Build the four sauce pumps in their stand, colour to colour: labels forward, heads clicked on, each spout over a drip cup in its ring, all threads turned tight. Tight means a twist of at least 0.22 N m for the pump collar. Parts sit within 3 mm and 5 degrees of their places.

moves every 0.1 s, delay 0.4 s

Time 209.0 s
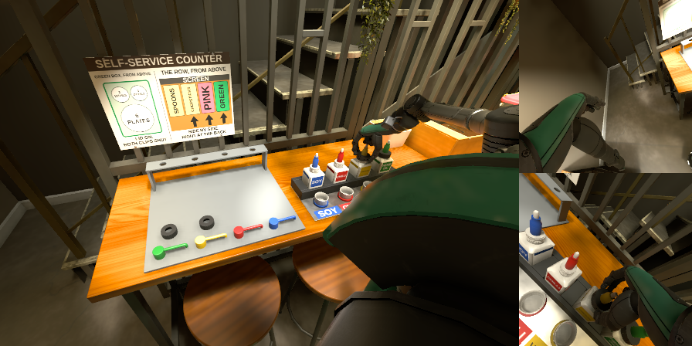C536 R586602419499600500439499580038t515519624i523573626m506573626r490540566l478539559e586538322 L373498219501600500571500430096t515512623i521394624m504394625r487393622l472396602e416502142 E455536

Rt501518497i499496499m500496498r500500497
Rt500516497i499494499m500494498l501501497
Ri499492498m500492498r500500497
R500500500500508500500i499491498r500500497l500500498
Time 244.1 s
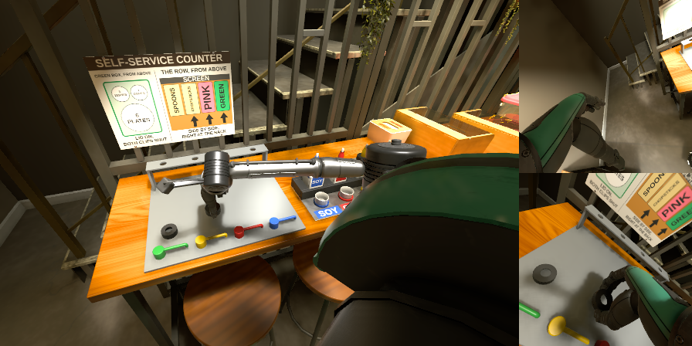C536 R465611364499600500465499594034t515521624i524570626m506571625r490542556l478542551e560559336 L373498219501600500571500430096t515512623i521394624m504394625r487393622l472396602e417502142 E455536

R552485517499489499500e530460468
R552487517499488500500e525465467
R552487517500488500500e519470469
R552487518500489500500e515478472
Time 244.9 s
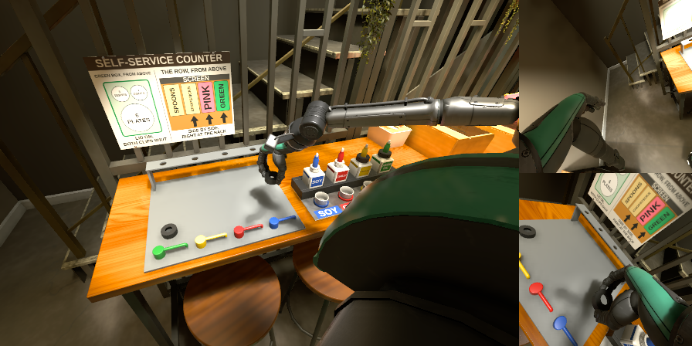C536 R507594378500600500435500576034t515521624i524570626m506571625r490542556l478542551e591524314 L373498219501600500571500430096t515512623i521394624m504394625r487393622l472396602e417502142 E455536

R548488525499487500500
R546488527500487500500
R544488531500488499500
R542491533500489499500
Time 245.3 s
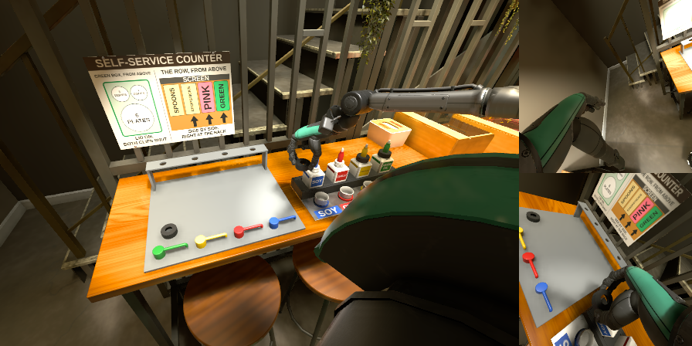C536 R529589387499600501424499564034t515521624i524570626m506571625r490542556l478542551e596522305 L373498219501600500571500430096t515512623i521394624m504394625r487393622l472396602e417502142 E455536

R540496533500489499500
R532503527500491500500
R520510517500495500500
R510510508501498499500
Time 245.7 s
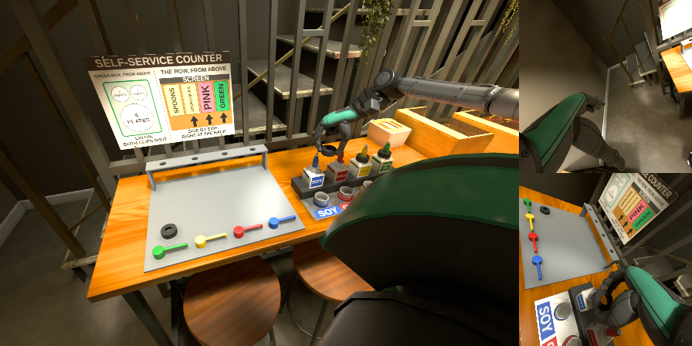C536 R550583399499600500413499550034t515521624i524570626m506571625r490542556l478542551e595528309 L373498219501600500571500430096t515512623i521394624m504394625r487393622l472396602e417502142 E455536

R504505502
hold
hold
hold
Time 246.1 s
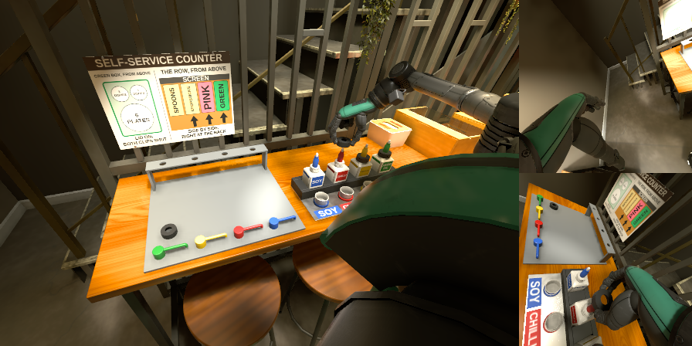C536 R563585410498600500407499538034t515521624i524570626m506571625r490542556l478542551e586535321 L373498219501600500571500430096t515512623i521394624m504394625r487393622l472396602e417502141 E455536

hold
hold
R500500500e500506501 Le500500500
Re501507501
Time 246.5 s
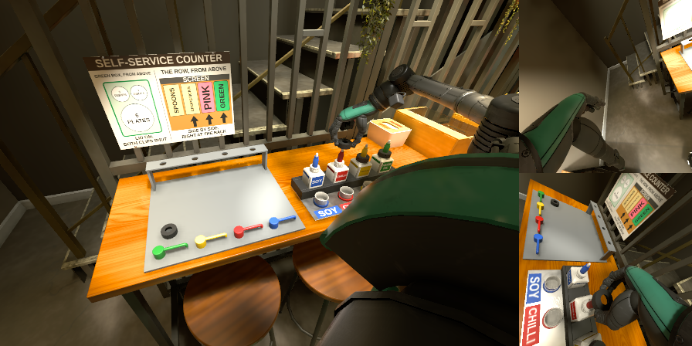C536 R564586410499600501407499538034t515521624i524570626m506571625r490542556l478542551e586535322 L373498219501600500571500430096t515512623i521394624m504394625r487393622l472396602e417502142 E455536

hold
Re499505501 Le500500500
hold
Re499507501 Le500500500
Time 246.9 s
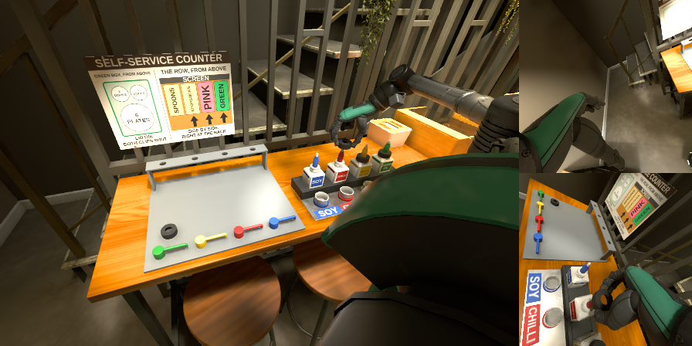C536 R564586410499600500407499538034t515521624i524570626m506571625r490542556l478542551e587536321 L373498219501600500571500430096t515512623i521394624m504394625r487393622l472396602e417502142 E455536

hold
hold
hold
hold
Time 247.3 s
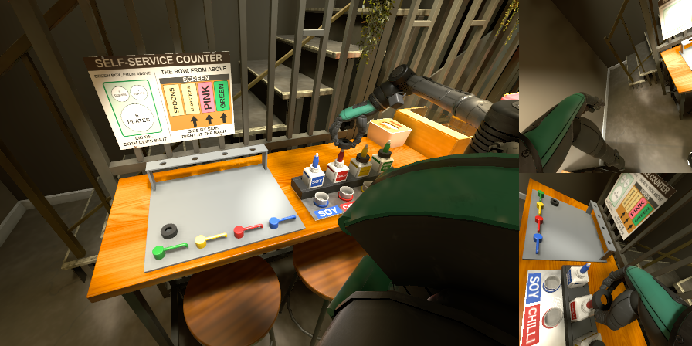C536 R564586410499600501407499538034t515521624i524570626m506571625r490542556l478542551e587537321 L373498219501600500571500430096t515512623i521394624m504394625r487393622l472396602e417502142 E455536

R499506501
R499514501
R500521501
R500525500
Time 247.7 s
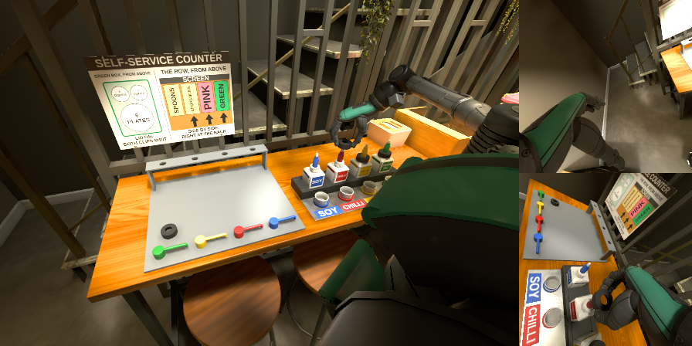C536 R564586410499600500407499538034t515521624i524570626m506571625r490542556l478542551e587539321 L373498219501600500571500430096t515512623i521394624m504394625r487393622l472396602e417502142 E455536

R500524500
R500520500
R500514500
R500509500500503500500
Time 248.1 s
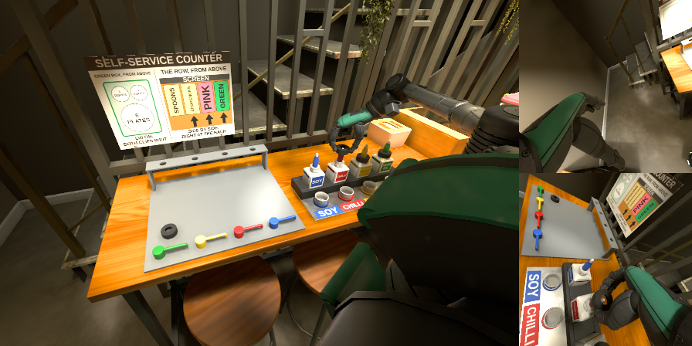C536 R563593411499600500407499538034t515521624i524570626m506571625r490542556l478542551e586539322 L373498219501600500571500430096t515512623i521394624m504394625r487393622l472396602e417502142 E455536

R500505500500515500500t502515497r499501500
R501501500500528500500
R501499499500537500500
R501499500501541499500e518485475
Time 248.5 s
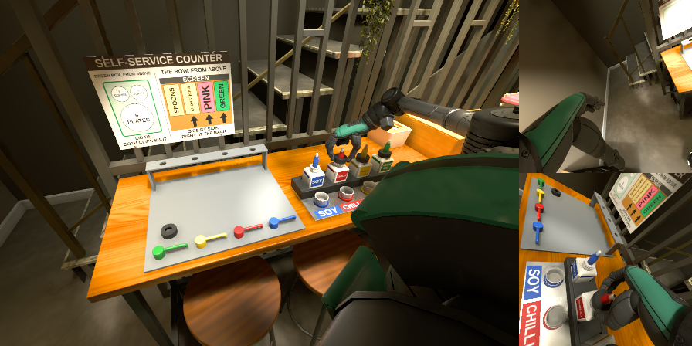C536 R563601411499600501408499538034t515521624i524570626m506571625r490542556l478542551e585540323 L373498219501600500571500430096t515512623i521394624m504394625r487393622l472396602e417502142 E455536

R500499501501541500500
R499499500501538500500e505477490
R499499500500536500500
R499500500500536500500
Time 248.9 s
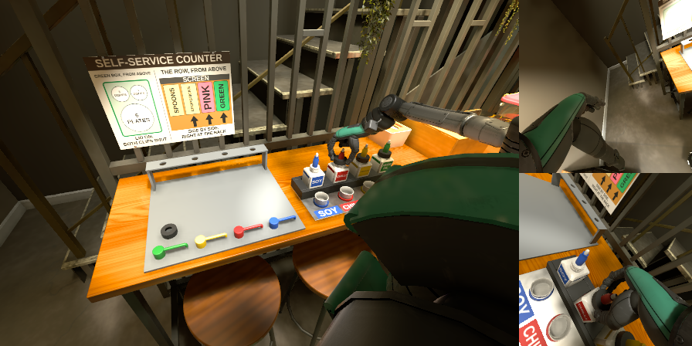C536 R564602411500600500432500573034t515521624i524570626m506571625r490543556l478542551e592539315 L373498219501600500571500430096t515512623i521394624m504394625r487393622l472396602e417502142 E455536

R499499501501538500500
R500499500501540500500
R500499501501544500500
R501500501501550500500
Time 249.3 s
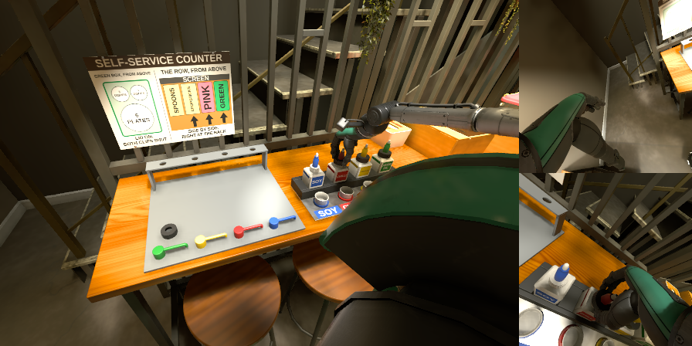C536 R564601411500600500481500598034t515521624i524570626m506571625r489543556l478542551e595530310 L373498219501600500571500430096t515512623i521394624m504394625r487393622l472396602e417502142 E455536

R501500501500551500500t501509498i500496499m500496499
R501500500500545499500t500501500i500499500m500499500
R500500500500526499500t500499500i500501500m500501500
R500500499499496500500t501499500i500502500m500502500
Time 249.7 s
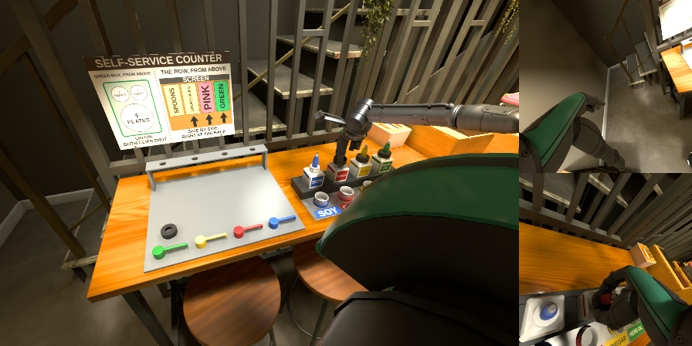C536 R563602411500600501541499591034t515521624i524570626m506571625r489543556l478542551e592529313 L373498219500600500571500430096t515512623i521394624m504394625r487393622l472396602e416502142 E455536

R501500499499470500500t501499500i500503500m500502500
R501500498499454500500t500498500i500503500m500503500e520485475
R501499498499450500500t500496500i500506500m500504500r500498502l500499501
R500499499499454501500r500498506l501498505
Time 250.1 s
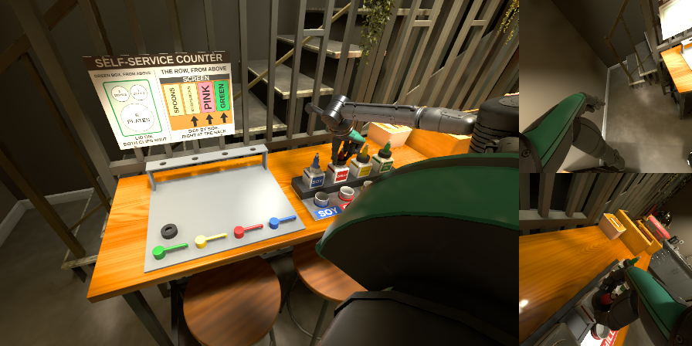C536 R564602411501600501579499562037t514519625i524571626m506572625r489543556l478542551e586535322 L373498219501600500571500430096t515512623i521394624m504394625r487393622l472396602e417502141 E455536

R500501500499459501500t500499500m500502500r500500505l500499504e506490489
R500501501500462501500i499501500r500500503l501498504
R501499501500465501500r500500502l501499504
R501498501500466501500r500500502l501499504
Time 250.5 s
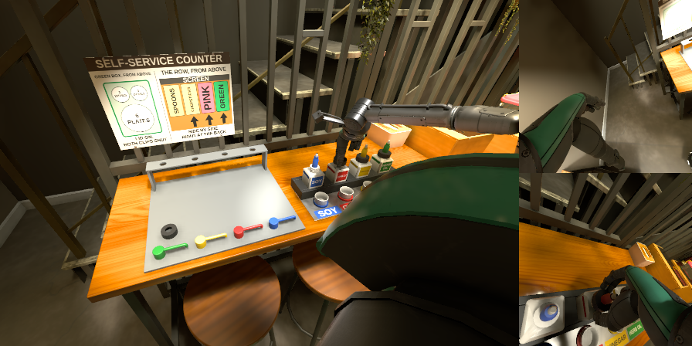C536 R563602411500600500518500598046t515516625i524577626m506577625r490541558l478541552e593529312 L373498219500600500571500430096t515512623i521394624m504394625r487393622l472396602e416502142 E455536

R501500500500466501500r500500502
R500500500500463500500r500500502
R500500500500461500500r500500502
R499500500500460501500t500505500i500494500m500495500r500499502
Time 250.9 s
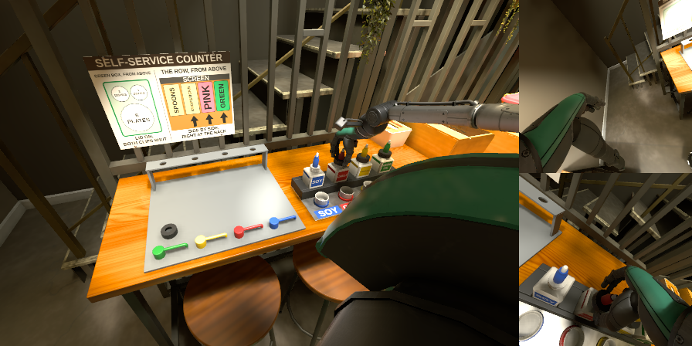C536 R564601411500600500466500594047t515516625i523578626m506577625r490541563l479539558e595529311 L373498219501600500571500430096t515512623i521394624m504394625r487393622l472396602e417502142 E455536

R499499500500462501500
R499499500500477500500t500505500i500494500m500495500
R499500500500505499500t500505500i500494500m500495500
R500500500500527499500t500499500i500494500m500499500
